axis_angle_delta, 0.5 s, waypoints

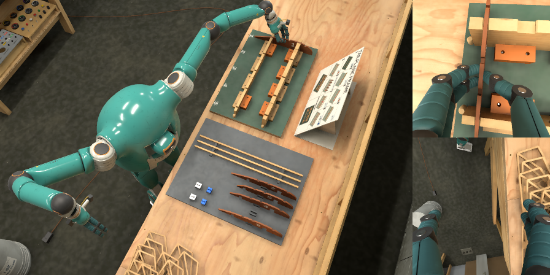R 225 -455 236, 4 3 -100, 98 18 5, 126, tips 0 -75 146, 12 74 147, -12 74 147. L 172 877 73, 45 24 -86, 35 -93 -8, 0, tips 0 9 144, 12 -8 146, -12 -8 146. Base. Camera 880 -369 1681, -35 30 -89, 73 68 -6

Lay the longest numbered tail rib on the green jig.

right position: 0.0 0.0 0.0
left position: 0.1 -0.3 1.6; rotation: -0.64 0.70 0.31 0.1; gripper: 1.3; thumb: 0.0 0.7 0.1; index: 0.0 -0.7 0.1; middle: 0.0 -0.8 0.1
base: 0.0 0.0 0.0
